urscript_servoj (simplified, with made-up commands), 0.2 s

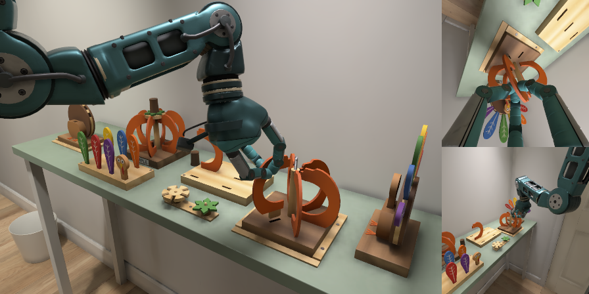R joints 20 2 104 -19 -106 -29, 435 -165 139, 54 -19 -82, 84 21 50, 0, tips 0 -6 150, 11 6 152, -5 3 151. Torso joints 830. Base. Camera 18 -446 381, 68 63 -37, 68 -73 -1
servoj([0.3509, 0.0357, 1.8146, -0.3298, -1.8581, -0.5069])
rq_move(255)
set_thumb([0.000, -0.006, 0.150])
set_index([0.011, 0.006, 0.152])
set_middle([-0.005, 0.003, 0.151])
set_torso([0.830])
set_base([0.000, 0.000, 0.0000])

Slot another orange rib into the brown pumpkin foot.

servoj([0.3426, 0.0364, 1.8077, -0.3249, -1.8612, -0.4668])
rq_move(220)
set_thumb([0.000, 0.012, 0.138])
set_index([-0.017, -0.010, 0.130])
set_middle([0.020, -0.011, 0.129])
set_base([0.000, 0.000, 0.0003])
